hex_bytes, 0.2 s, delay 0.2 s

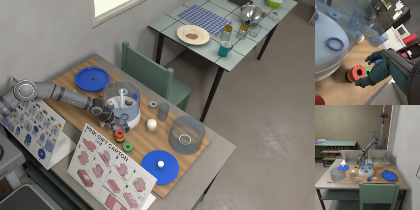R -63 1214 870, 1 100 2, 100 -1 -4, 58, tips 13 4 105, 21 74 106, 5 74 106. Base. Camera 1317, 9 75 66, 99 -11 0

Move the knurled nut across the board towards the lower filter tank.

8C97255FB7F380170D457800800800800800800800800800800800800
